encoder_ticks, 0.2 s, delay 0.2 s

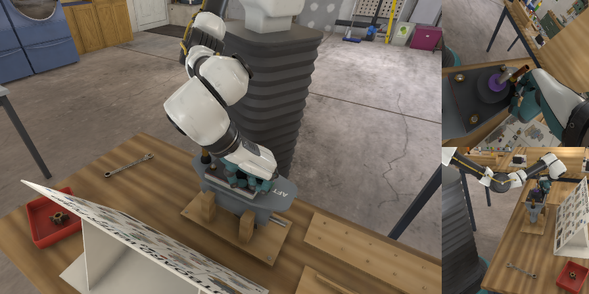R joints 35 35 65 65 -96 -75, 502 -412 189, -1 0 -100, 39 92 0, 5, tips 18 33 106, 18 62 107, 7 43 71, -9 40 63, -21 40 57. Torso joints 450. Base. Camera 781 -631 562, -70 38 -61, 47 88 1
2448,2444,2786,2788,957,1196,5,18,33,106,18,62,107,7,43,71,-9,40,63,-21,40,57,450,0,0,2048

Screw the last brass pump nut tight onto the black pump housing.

2537,2410,2659,2738,867,1018,0,18,41,103,19,55,104,6,43,72,-10,40,64,-21,39,58,450,0,0,2048
